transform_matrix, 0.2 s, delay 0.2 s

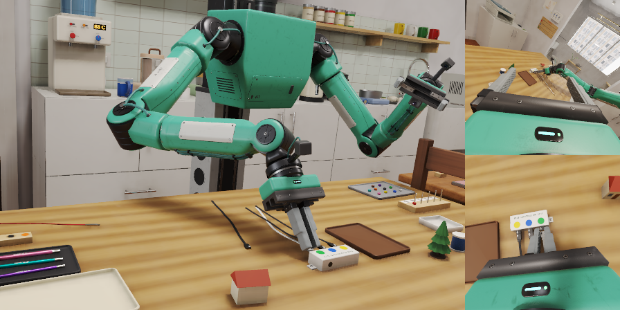R 696 -472 28, 65 -13 -75, -19 -98 0, 9. L 602 39 281, 37 -93 -7, -85 -36 38, 110. Camera 1139 -1074 335, -72 66 -22, 66 75 8
right matrix: 0.735 -0.191 0.650 0.696 -0.142 -0.982 -0.127 -0.472 0.663 0.001 -0.749 0.028; gripper: 0.009
left matrix: 0.378 -0.850 0.366 0.602 0.077 -0.365 -0.928 0.039 0.922 0.379 -0.072 0.281; gripper: 0.110

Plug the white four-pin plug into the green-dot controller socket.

right matrix: 0.729 -0.190 0.658 0.704 -0.140 -0.982 -0.128 -0.473 0.670 0.001 -0.742 0.029; gripper: 0.000
left matrix: 0.378 -0.851 0.366 0.602 0.078 -0.364 -0.928 0.039 0.923 0.379 -0.071 0.281
